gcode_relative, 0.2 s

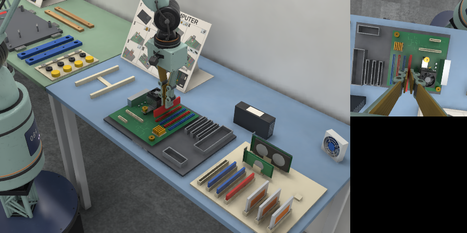R 664 7 868, 0 0 -100, -71 70 0, 6. Base. Camera 700 -1223 1744, 0 79 -61, 100 1 1

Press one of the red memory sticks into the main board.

G91 G1 X-0.4 Y0.4 Z-2.2 A0.0 B0.0 C0.0 S0.0
